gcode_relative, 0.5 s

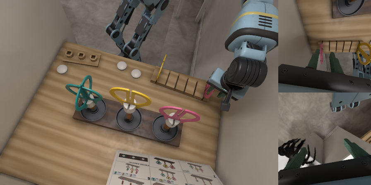R 255 -338 399, 0 0 -100, 0 100 0, 110. L 224 751 243, -17 -4 -98, 24 -97 0, 30. Base. Camera 639 729 834, -30 -25 -92, -76 65 7

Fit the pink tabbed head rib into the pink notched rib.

T2 G91 G1 X-31.4 Y25.8 Z-40.5 A0.0 B0.9 C13.7 S30.3
